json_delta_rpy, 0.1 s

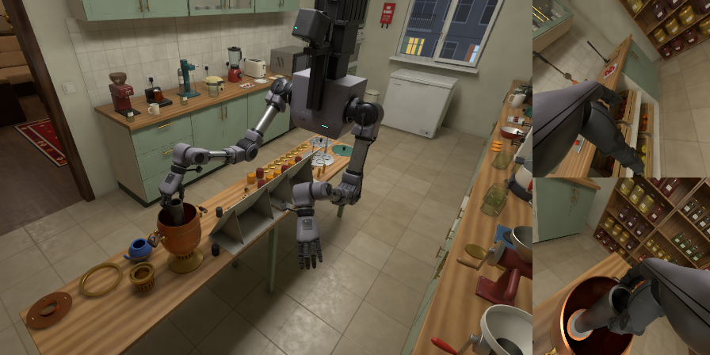R 694 -263 342, 0 0 -100, 98 18 0, 49, tips 13 13 124, 23 77 125, 5 77 125, -11 40 61, -27 38 56. L 540 286 319, 4 25 -97, -83 -53 -17, 96, tips 15 12 123, 26 -105 124, 5 -106 125, -16 -106 122, -40 -102 103. Base. Camera 1188 607 1117, -65 -52 -55, -64 77 4

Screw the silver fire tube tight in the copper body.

{"right": {"rotation": {"roll": 0.1, "pitch": -0.1, "yaw": -9.9}, "grip": 0.36, "ring": {"ring_x": 0.0, "ring_y": 0.5, "ring_z": -1.3}, "little": {"little_x": 0.0, "little_y": 0.5, "little_z": -1.0}}}
